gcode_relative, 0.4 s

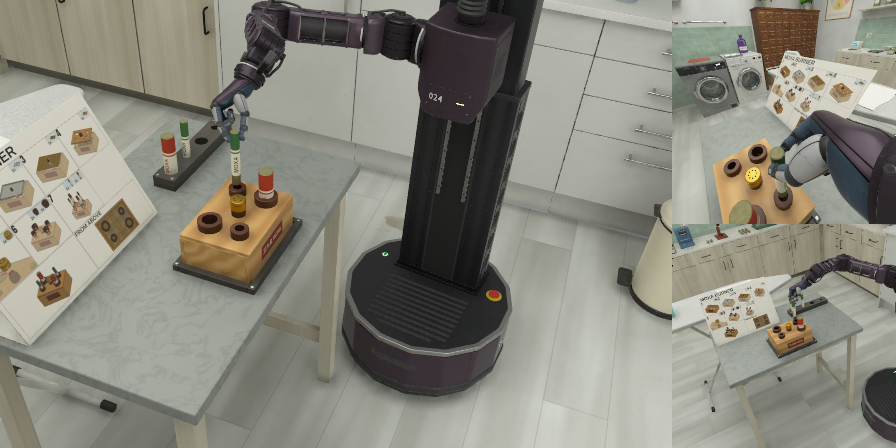R 606 -277 229, 47 48 -74, 69 -72 -3, 7, tips 13 24 105, 13 49 106, 5 38 53, -9 35 48, -18 34 43. Base. Camera 1599 446 996, -70 -34 -63, -47 88 5

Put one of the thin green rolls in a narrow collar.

G91 G1 X-0.4 Y0.0 Z-20.3 A0.0 B0.0 C0.0 S0.0
